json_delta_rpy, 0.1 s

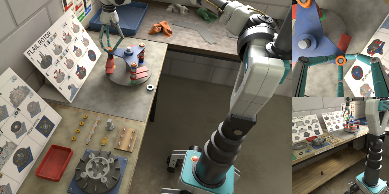R 673 -188 960, 3 2 -100, 99 12 3, 27, tips 0 -19 198, 19 11 199, -17 10 199. Base. Camera 234 673 1624, 18 -66 -73, -95 -31 5

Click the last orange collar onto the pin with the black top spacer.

{"arm": {"position": {"x": -3.3, "y": 0.6, "z": 11.6}, "grip": 0.24, "thumb": {"thumb_x": 0.0, "thumb_y": -7.1, "thumb_z": 0.5}, "index": {"index_x": 3.8, "index_y": 2.3, "index_z": 0.0}, "middle": {"middle_x": -5.3, "middle_y": 2.7, "middle_z": 0.0}}}
